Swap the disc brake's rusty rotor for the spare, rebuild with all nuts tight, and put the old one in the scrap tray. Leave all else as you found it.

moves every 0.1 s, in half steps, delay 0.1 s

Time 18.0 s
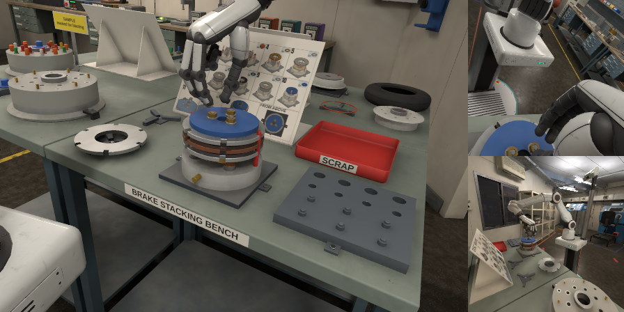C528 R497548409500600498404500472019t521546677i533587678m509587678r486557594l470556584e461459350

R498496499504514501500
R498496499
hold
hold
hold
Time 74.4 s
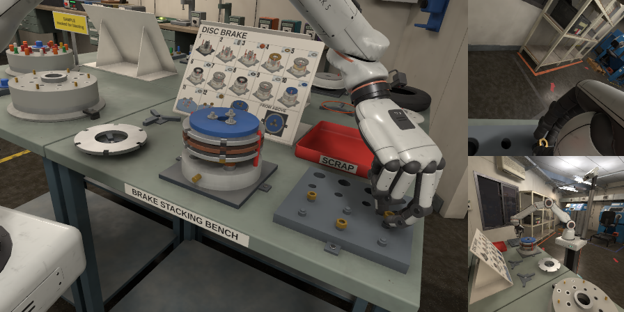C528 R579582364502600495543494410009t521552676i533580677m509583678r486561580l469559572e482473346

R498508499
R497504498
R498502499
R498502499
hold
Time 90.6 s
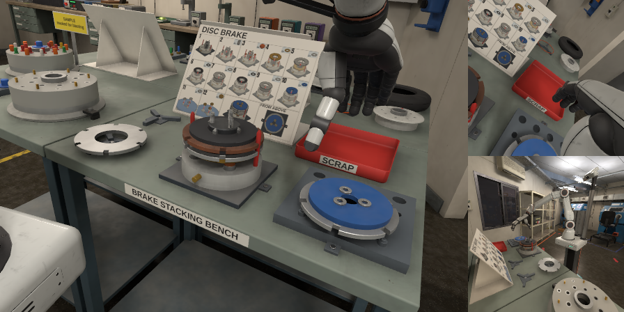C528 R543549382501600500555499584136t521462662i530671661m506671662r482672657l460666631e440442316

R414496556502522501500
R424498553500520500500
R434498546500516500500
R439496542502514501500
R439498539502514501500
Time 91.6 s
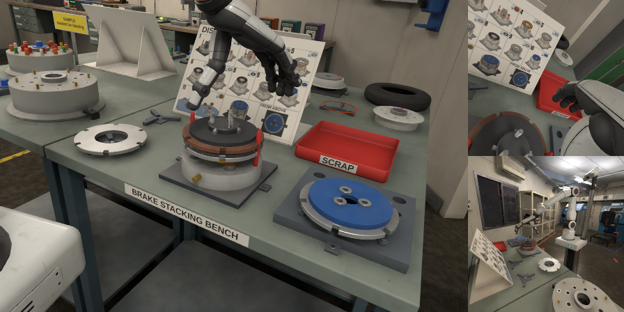C528 R505549407502600501579498561136t521462662i530671661m506671662r482672657l460666631e425440310

R471514519
R488506506
hold
hold
hold
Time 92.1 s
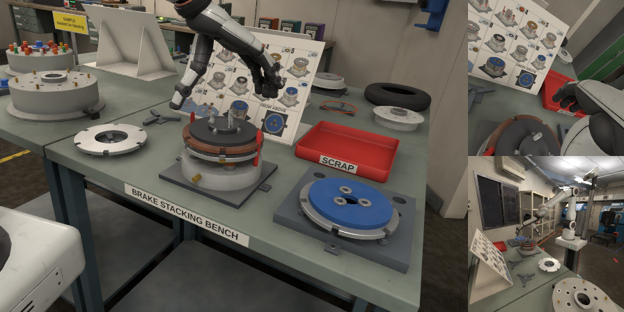C528 R500552411502600501581498558136t521462662i530671661m506671662r482672657l460666631e426440311

hold
hold
R501500498
hold
hold
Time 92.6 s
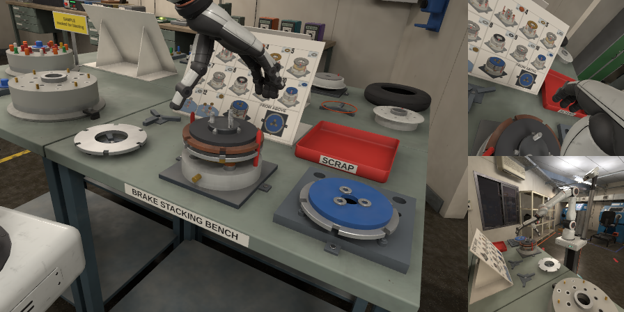C528 R501552411501600501581498558136t521462662i530671661m506671662r482672657l460666631e426440311

hold
R498522499499502502500
R496546499
R496554499
R498548499502500501500
R500542497
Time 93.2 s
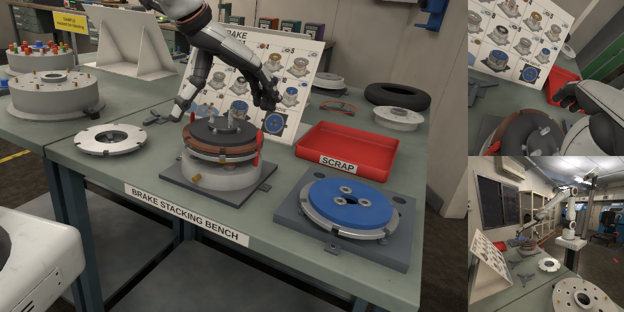C528 R500561411500600500582500557136t521462662i530671661m506671662r482672657l460666631e429440317

R500538497
R498530499
R498522499
R500516497
R501512498
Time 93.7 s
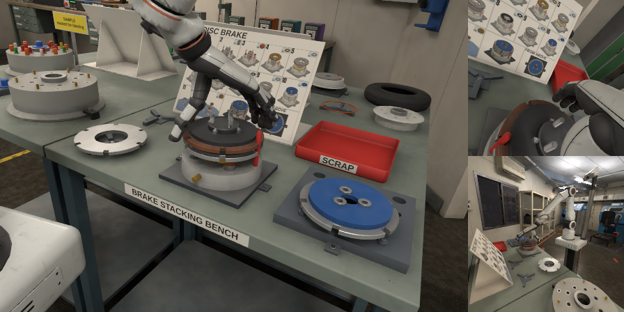C528 R500570411500600501582500557136t521462662i530671661m506671662r482672657l460666631e432441321

hold
R498502499
hold
hold
hold
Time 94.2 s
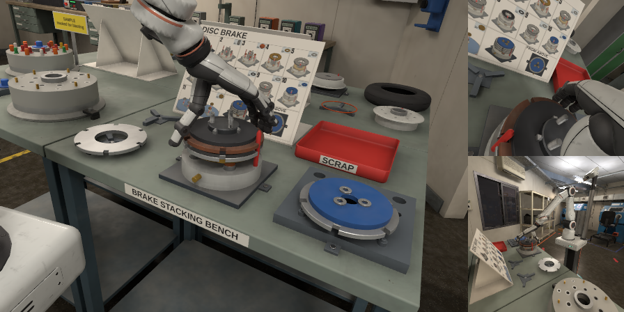C528 R500572411500600501582499557136t521462662i530671661m506671662r482672657l460666631e433441322

R501498498t500506503i500496504m500495504r500495504l500493506
hold
Ri500495504m500495504r500495504l500493506
Ri500494505m500496504r500496504l500495504
Ri500499501m500496504r500496504l500491506
Rt500502501m500495504r500495504l500489507
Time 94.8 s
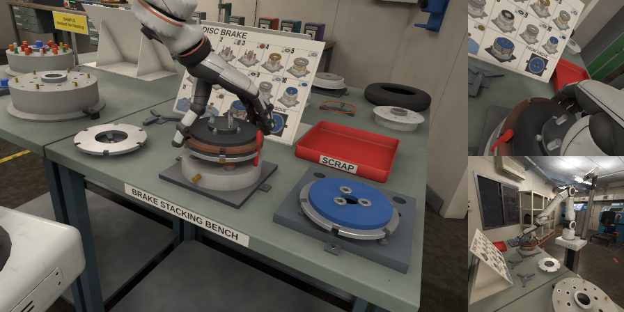C528 R500571411500600501582499557136t521468665i530666667m506665668r482665663l460655641e433441322

Rt500504503i500500499m500499500r500494504
Rt500504503r500494504
Rt500504503r500499500
Rt500506502i500495502m500497501r500497501l500510493
Rt501521505i500487505m500491502r500496501
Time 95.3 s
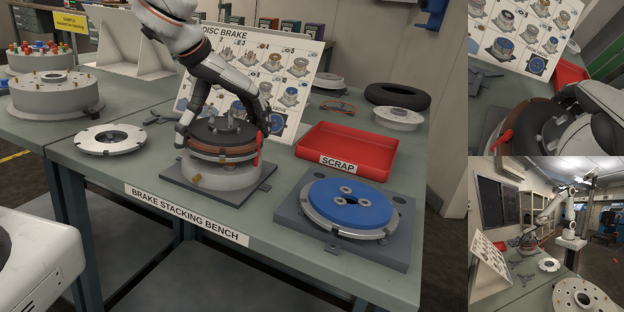C528 R500572411500600501582500557136t521472668i530666666m506664669r482661667l460645647e433441322

Rt502537507i499479507m500486503r500493502
Rt502541508i499477508m500486503r500491503
Rt502540508i499476508m500485504l500500501
hold
hold
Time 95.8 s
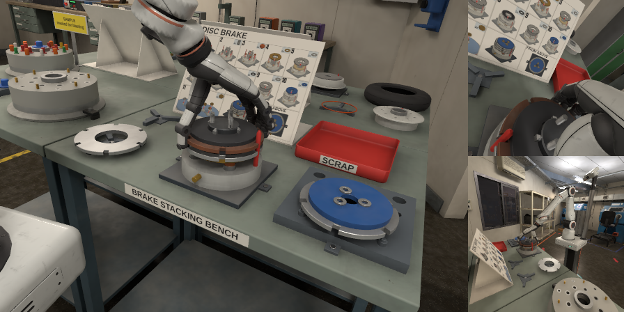C528 R500571411500600501582499558136t520476669i530663667m505661670r482659667l460655640e433441321

hold
hold
R497496500
R497492500
R498488499
R498484499
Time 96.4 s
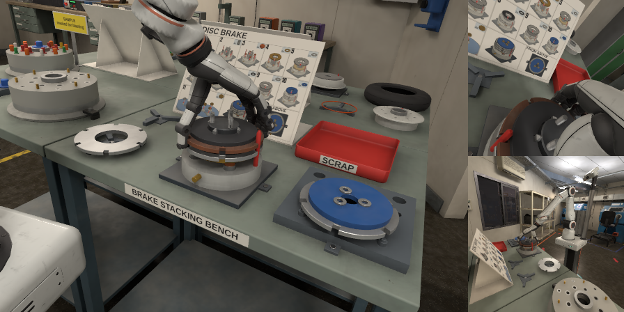C528 R500571411500600501582499558136t521476669i530663667m505661670r482659667l460655641e432441321

R497480500
R499478502
R499474502t501541507m500487502r501493502
R499470502
R499468502
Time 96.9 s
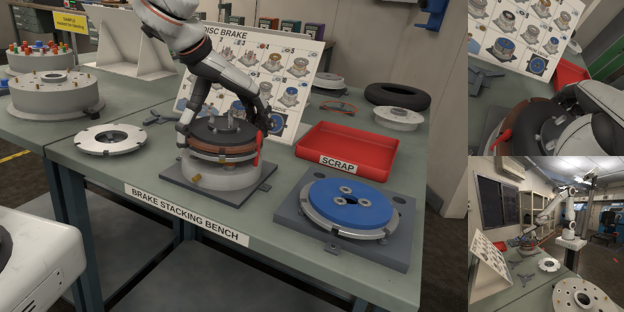C528 R500570411499600500581500558136t521477670i530664667m506661671r482660667l460655641e432441320

R499464502
R500458503500504497500
R500452503
R499448502
R499430502
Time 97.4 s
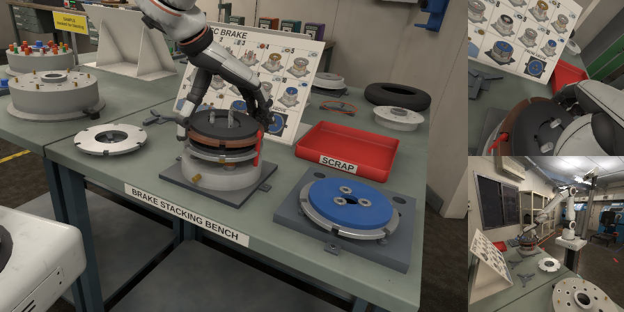C528 R500566410499600500582501558136t521477670i530664667m506661671r482660667l460655641e430440317

R499426504
R494432511501504496500
R479448539500514497500
R459458569501524498500
R441470596500532497500
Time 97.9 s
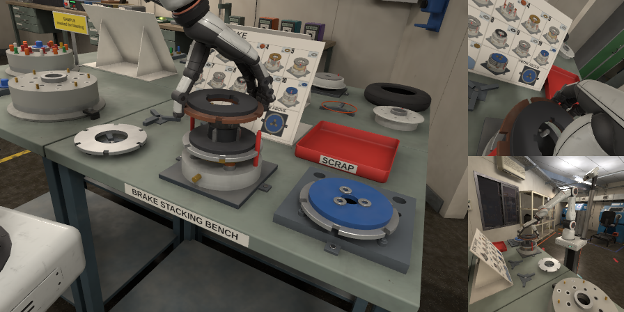C528 R496554415499600500586501551136t523477670i530664667m505661671r481659667l460655641e428440316

R429478609500536497500
R424482616500538497500
R424484616501540498500
R427494612501540498500
R428508608500538500500
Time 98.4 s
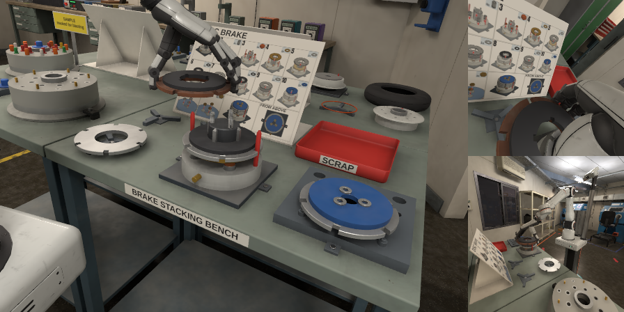C528 R477553445501600500599499516136t523477670i530664667m505661671r481659667l460655641e429448345

R433530600502532501500
R442546589503528500500
R450554578503526500500
R454556573502524501500
R458554566502522501500
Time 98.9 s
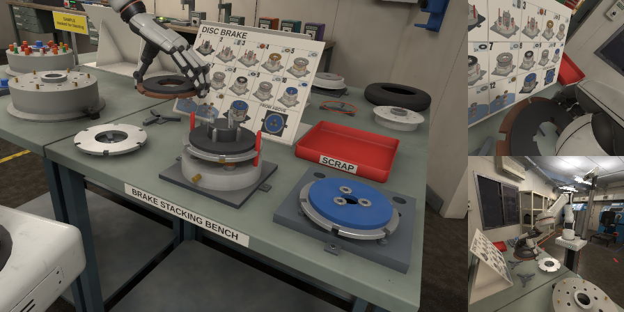C528 R460567470501600500599499485136t524477670i530664667m505661671r482659667l460655641e424471376

R463548560503520500500
R470536550504516501500
R481518536503510502500
R491500518502504501500
R500486507
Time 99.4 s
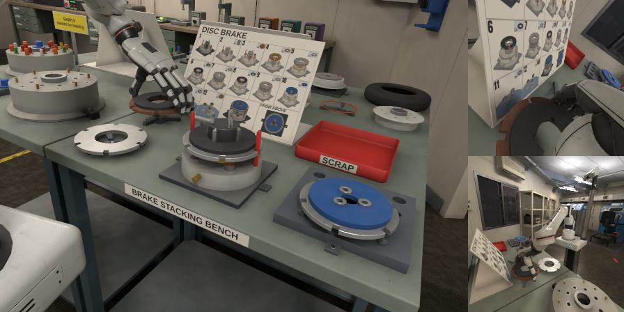C528 R451582484501600499595499468136t524477670i530664667m505661671r482659667l460655641e421493390

hold
R504482498
hold
R501492498502500501500
R500508500502502504500
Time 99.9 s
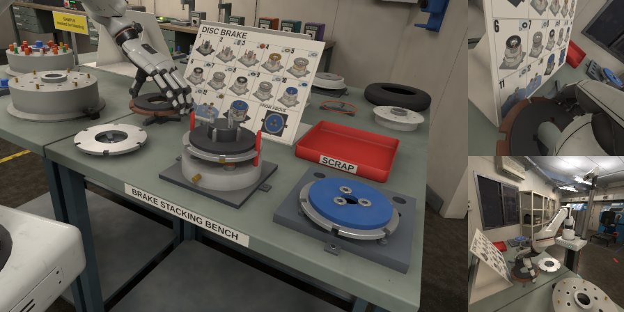C528 R451582485501600500595499469136t524477670i530664667m505661671r481659667l460655641e421492389

R500520497501504506500
R500520497
R502510497
R501502496
R501500496
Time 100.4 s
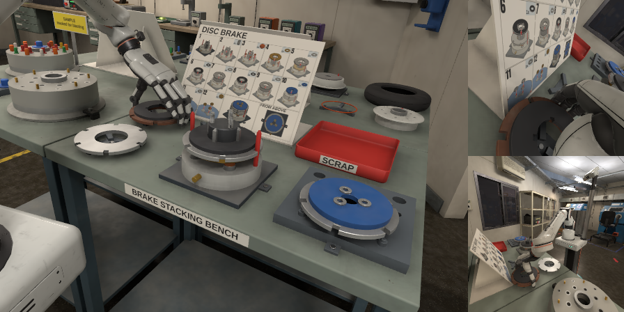C528 R451590485498600501594502467136t524477670i530664667m505661671r482659667l460655641e421496391

R501496496
R501496496
R502496497
hold
hold
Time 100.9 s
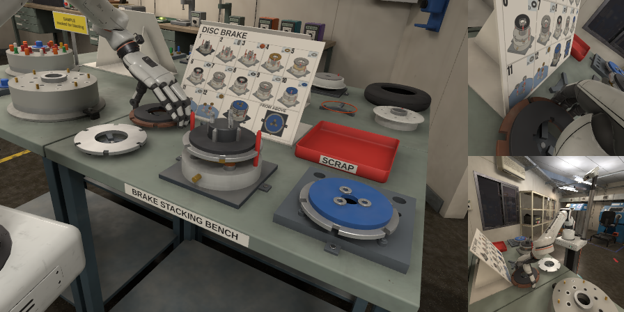C528 R450591485500600501594500467136t524477670i530664667m505661670r481659667l460655641e421497392

R502506497t500533506i499482506m500490502r501495502
Rt499512504i500493503m500496501r500498501
Rt501500500i500501500m500501500r500501500
Rt500499499i500501499m500502499r500501499l500502499
R501504496t500499499i500502498m500502499r500502498l500503498
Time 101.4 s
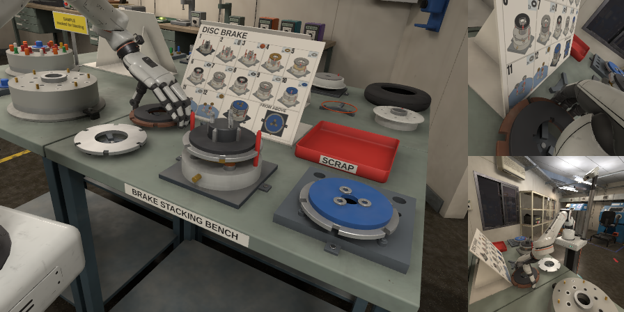C528 R451591485500600501594500467136t524474669i530665666m505662670r481660667l460655641e421498392

Rt500499499i500502498m500502498r500503498l500503498
Rt502495496i500505495m500505496r500506495l500506495
Rt498489494i500507493m500509493r501509492l499511490
Rt496488492i500505496m501509493r501509493
Rt497493496i500501500m501504497l499508493
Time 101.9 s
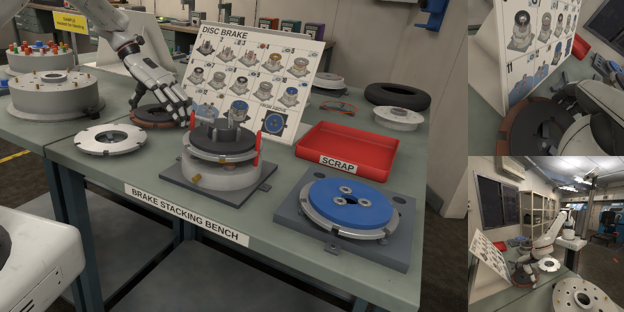C528 R451592485499600501594501467136t524465664i530672660m505670663r482668660l460662635e421497392

Rt499498499i500498503
Ri500498502m500498502
R501496498
R501490498
R502486497
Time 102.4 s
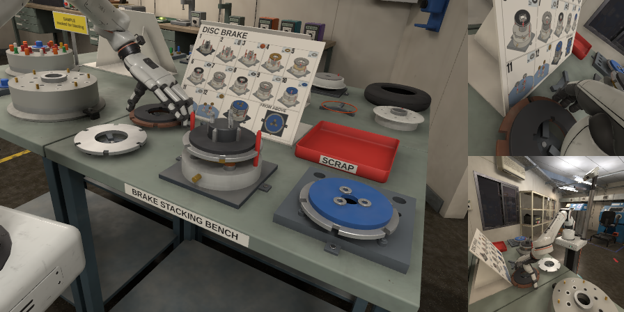C528 R450592485498600501594502467136t521462662i530671662m506671663r482672658l459668630e421497391

R501478496
R500470497
R500458497500496500500
R500448493500492500500
R497450483499476502500
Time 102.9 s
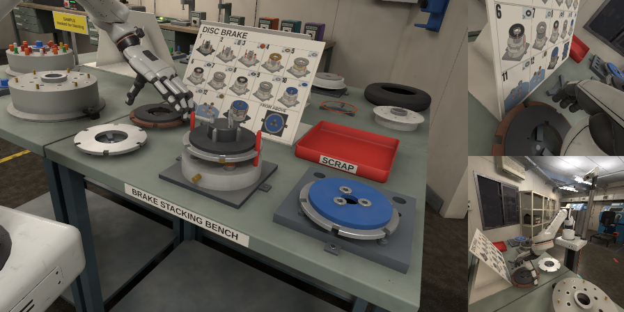C528 R450584485499600501595502469136t521462662i530671662m506671663r482672658l459668630e421491389

R493462472498460503500
R491468466498452506500
R489472462498444506500
R486476455496434505500
R484478451496426505500
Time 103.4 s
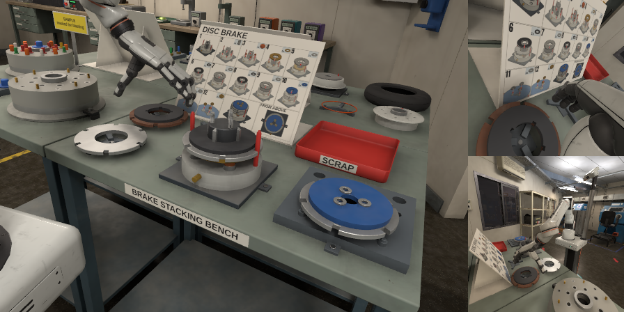C528 R448575477495600498599505513136t521462662i530671662m506671663r482672658l459668630e422466372

R480482446494416505500
R480488440491410506500
R482496444492416504500
R484502451495424504500
R487504460495440504500
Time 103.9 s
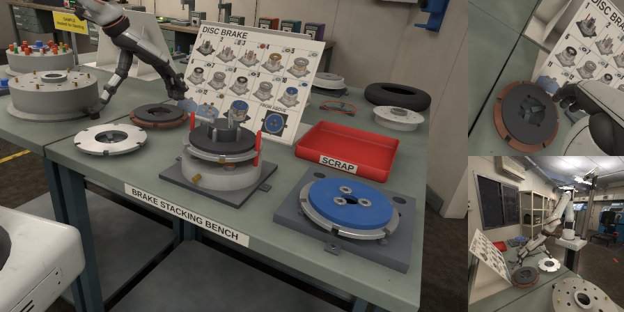C528 R442573462499599487559511580136t521462662i530671662m506671663r482672658l460668630e426451351

R491502471496458502500
R496500485499478502500
hold
R503498500499500502500
hold
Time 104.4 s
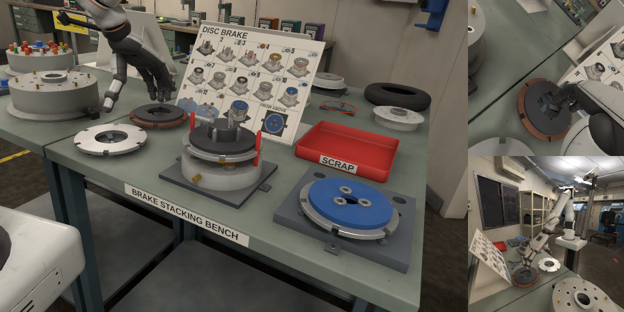C528 R440574457502599485535513593136t521462662i530671662m506671663r482672658l460668630e427449348

hold
hold
hold
R501498496
hold
hold
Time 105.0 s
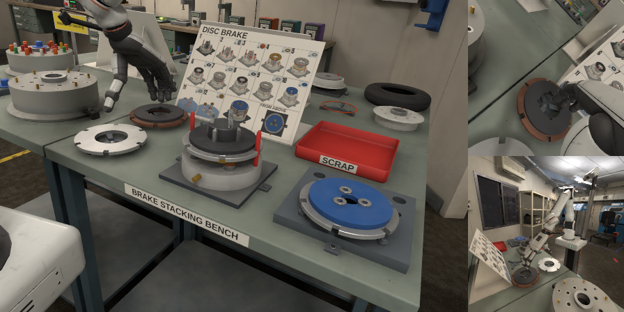C528 R441574457502599485535514593136t521462662i530671662m506671663r482672658l460668630e427449348

hold
R496516495500506500500
R495534494500510500500
R495540494
R497530498
R500520497
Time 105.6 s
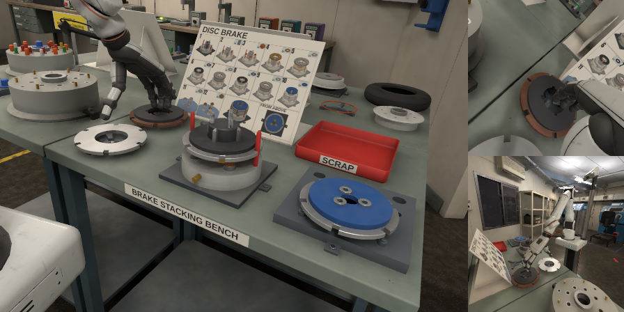C528 R440581456501599484539514591136t521462662i530671662m506671663r482672658l460668630e426451352

R501512496
R497506488
R493504480
R493502480
R493502480
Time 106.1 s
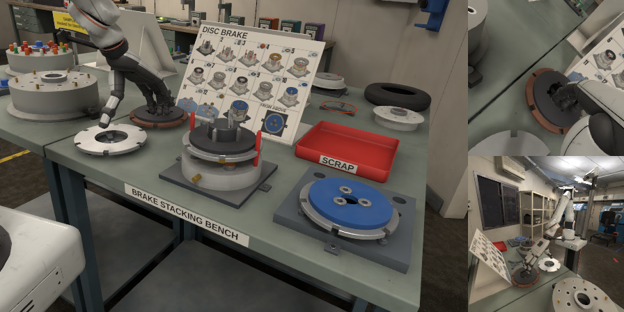C528 R438584454501599485539514591136t521462662i530671662m506671663r482672658l460668630e426451351

R492504477
R490506473i500498501
R490504473i500497502
R492504474i500496502m499497501
R491504476i500495502m499496501
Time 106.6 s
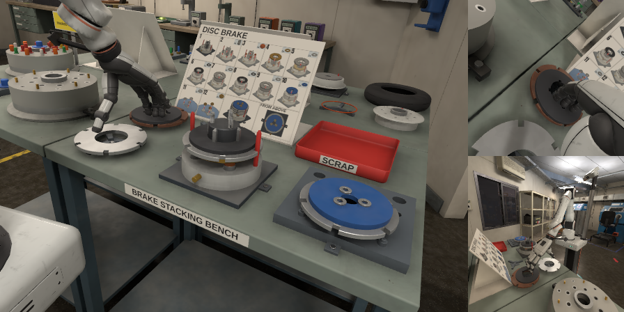C528 R436584449502599486539512591136t521463662i530673660m506673662r482672658l460668630e425449348

R491504476
R491502476i501495502
R492502474i501496502m500497501
R488502469
R484502461i501497502
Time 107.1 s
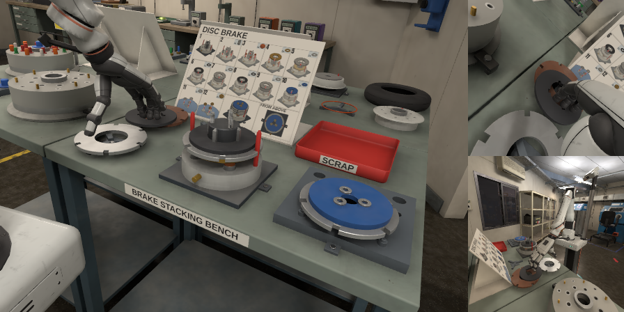C528 R434585443502599486539512591136t521463662i529670661m506671662r482672657l460668630e424447343

R482502454i501497502m499498501
R480502450
R480502450m499499501
R480502450
R480502450i501498501m500500501
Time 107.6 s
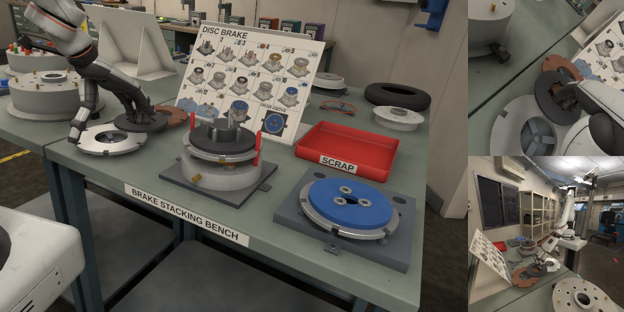C528 R429585432502599486539512591136t521463662i530670662m506670663r482672657l460668630e422444335

R480504453
R486504462
R490502473i501499502
Ri501499501
Rm499499500
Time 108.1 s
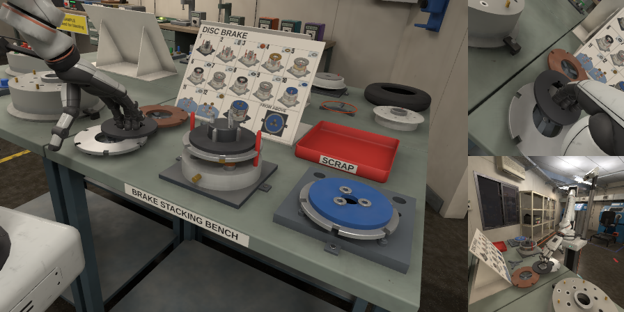C528 R424585423502599486539512591136t521462662i530671662m506671663r482672658l460668630e422442329

Ri501498501
hold
R499502494i501498501
R497502488
R495502479499498502500
